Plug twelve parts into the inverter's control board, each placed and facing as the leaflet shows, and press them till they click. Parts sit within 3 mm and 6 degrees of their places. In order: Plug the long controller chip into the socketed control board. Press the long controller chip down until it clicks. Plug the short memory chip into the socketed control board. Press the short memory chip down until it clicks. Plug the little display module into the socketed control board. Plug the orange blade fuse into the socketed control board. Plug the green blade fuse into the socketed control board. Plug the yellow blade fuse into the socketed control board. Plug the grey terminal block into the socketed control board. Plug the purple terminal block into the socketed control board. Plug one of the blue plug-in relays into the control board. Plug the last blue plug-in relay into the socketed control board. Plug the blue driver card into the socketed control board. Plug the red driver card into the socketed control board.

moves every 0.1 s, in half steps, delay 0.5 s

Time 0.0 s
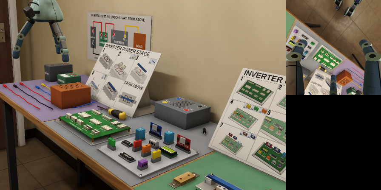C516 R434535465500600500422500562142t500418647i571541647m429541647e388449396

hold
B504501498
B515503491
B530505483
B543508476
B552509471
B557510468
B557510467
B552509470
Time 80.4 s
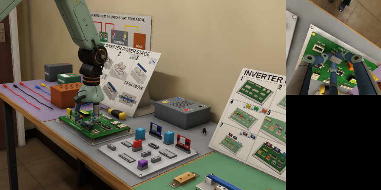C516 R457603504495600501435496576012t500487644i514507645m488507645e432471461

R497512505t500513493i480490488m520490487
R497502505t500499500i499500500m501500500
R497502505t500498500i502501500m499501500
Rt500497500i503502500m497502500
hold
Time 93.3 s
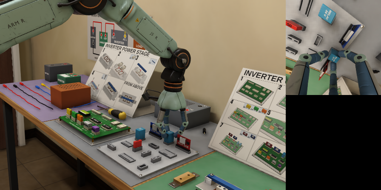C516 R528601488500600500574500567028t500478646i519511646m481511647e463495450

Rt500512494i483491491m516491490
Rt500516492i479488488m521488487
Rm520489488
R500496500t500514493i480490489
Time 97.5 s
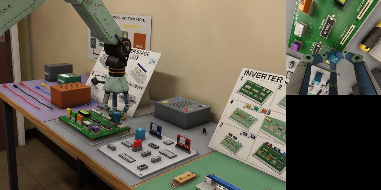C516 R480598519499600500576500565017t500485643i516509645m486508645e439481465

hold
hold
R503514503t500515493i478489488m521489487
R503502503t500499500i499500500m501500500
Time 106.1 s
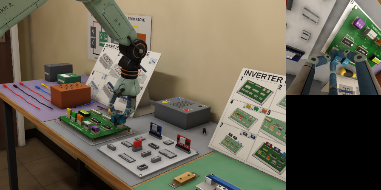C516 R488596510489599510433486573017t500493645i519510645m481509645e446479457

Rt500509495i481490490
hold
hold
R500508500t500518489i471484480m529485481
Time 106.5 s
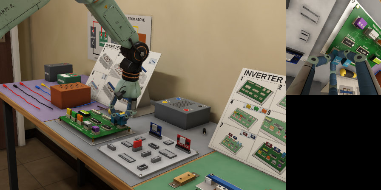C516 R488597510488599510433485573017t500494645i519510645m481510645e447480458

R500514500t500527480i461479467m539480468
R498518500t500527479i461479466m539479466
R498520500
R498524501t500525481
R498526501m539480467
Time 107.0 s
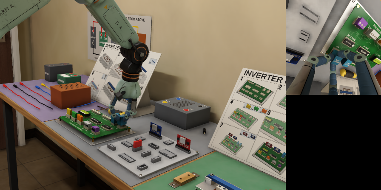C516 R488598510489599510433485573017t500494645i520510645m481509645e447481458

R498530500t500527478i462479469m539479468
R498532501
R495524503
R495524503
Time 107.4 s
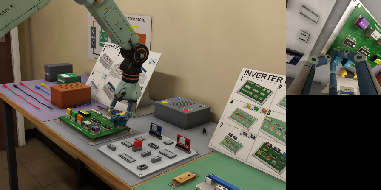C516 R488599510489599510433485573015t500495643i519510644m482509644e447481458

Rt500524481
hold
R495522503t500518486i469484479m531484478
R495512503t500507496i488494495m512494495
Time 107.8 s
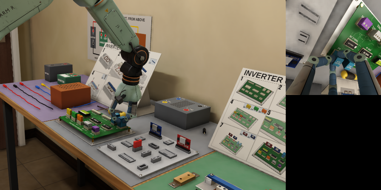C516 R489600510489599511433484572012t500498641i519509644m482508644e448482458

R495502503t500499500i501500500m499500500
R495500503t500497500i502502500m498502500
Rt500496500i504503500m497503500
Rt500483502i506506501m494506501
Rt500478504i507507502m493508502
Rt500481504i503504502m495506502
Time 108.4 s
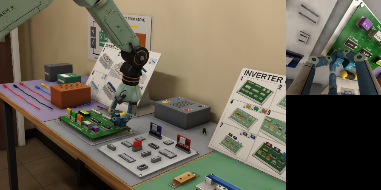C516 R488600510488599510433485572014t500496642i520508644m481508644e447482458

Rt500492502i498500501m501501501
R500490500t500499501i495498501m504498501
R500472500
R509458498498514500500t500504500i497498500m504498500
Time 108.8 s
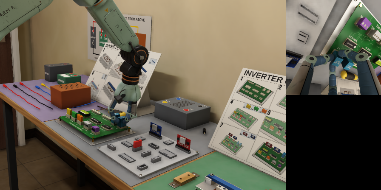C516 R488600510488599510433485573028t500486643i524512645m477511645e447482459

R527452492492542500500t500504500i496498500m505497500
R542458488488566499500t500504500i496497500m505497500
R549476485487578501500t500504500i496498500m504497500
R551488484489584502500t500503499i496498498m505497498
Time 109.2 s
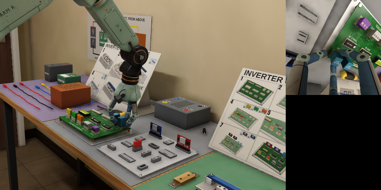C516 R488599510488599510433485573039t500474646i524514646m476514647e446480458

R551496484490586500500t500514494i482490491m518490490
R549500485490584498500t500505498i492495497m509495496
R551502486492584498500t500513494i484490491m517491490
R553508484492584498500t500493504i509505505m490506506
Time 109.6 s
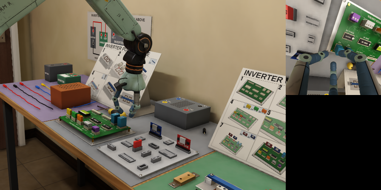C516 R495589508492599507463490592029t500478646i520511647m481511647e447479455

R556514483493578496500t500492504m489506506
R545520486493564494500
R527526492495542495500
R511522497499520498500
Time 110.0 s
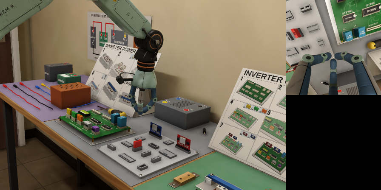C516 R506588504495600504527497596004t500487643i508505642m493504641e451483455

hold
R502502499500502498500
R500500500
R500500500500500500500
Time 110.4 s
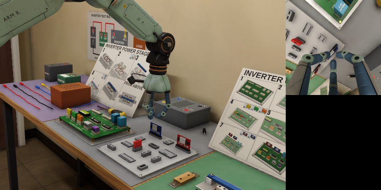C516 R517592501499600500572500569022t500480646i516509646m484509646e456489455

R500504500
R499510498
R497516497
R498522500
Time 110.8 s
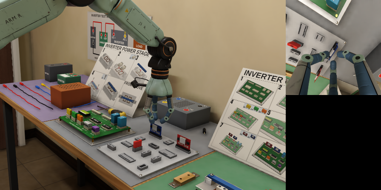C516 R518594501500600500576500565023t500480647i517510646m483510647e456490455

R500522500
R500516500
R500510500t500505500i496498500m505498500
R500508500
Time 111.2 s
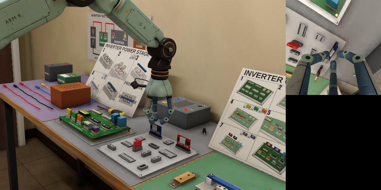C516 R517595500500600500576500565023t500480647i517510646m483510647e456490456

Rt500505500i496498500m505497500
Rt500505500i496498500m505497500
Rt500505500i496498500m505497500
Rt500501500i496497500m505497500
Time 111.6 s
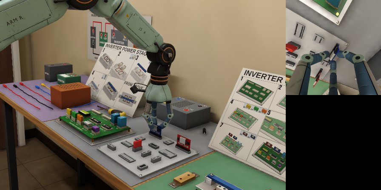C516 R517599500500600500576500565023t500480647i517510646m483510647e457492456

Ri495497499m500499499
Rt500499499i495496499
Ri495497499
Ri495497500
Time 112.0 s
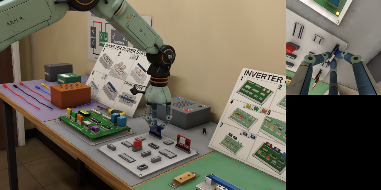C516 R517600500500600500576500565012t500486647i513508647m488507647e457493456

Rt500508497i494496496m507496496
Rt500518491i483489487m520489488
Rt500526485i474483476m528484478
R500488500t500526483i474482474m527483477
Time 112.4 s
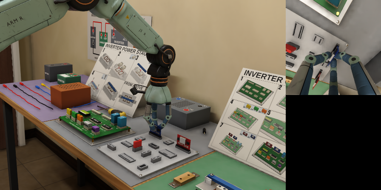C516 R517600500500600500576500565009t500485647i509506647m489506647e457493456

R500466500i474482475m527483477
R490444508t500525484i473482475m526483477
R471430520
R445436540
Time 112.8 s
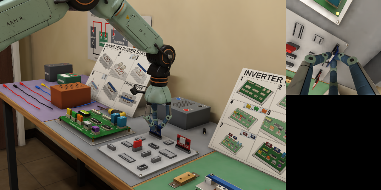C516 R517600500500600500576500565003t500487646i505505646m494505645e457493456

R415458562
R398482574
R391494577
R393500575
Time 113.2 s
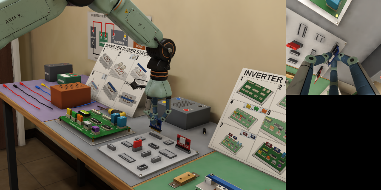C516 R515591502500600500576500565001t500488646i505505645m495505644e453486455

R396506574
R411518563
R428532551500498502500
R453542532
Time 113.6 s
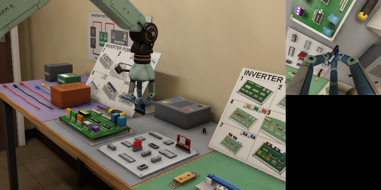C516 R496583515500600500576500565001t500488646i505505645m495505644e442479461

R478542515
R493530504
R500514502
hold
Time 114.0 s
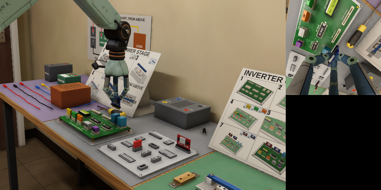C516 R475586530500600500576500565001t500488646i505505645m495505644e434480468

hold
hold
R500502498498500501500
R500506500495500505500
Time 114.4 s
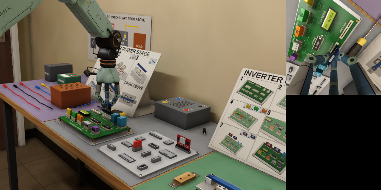C516 R470594533500600500575501566001t500488646i505505645m495505644e434483471

R502508500
R502508500
R500508500
R500506500
R500506500
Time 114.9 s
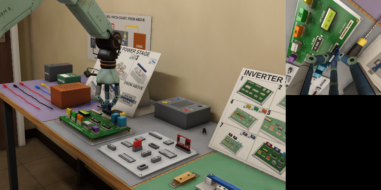C516 R470594533499600498575502566001t500488646i505505645m495505644e434484472

R500508500
hold
hold
R500510500t500528481i469480469m530481471
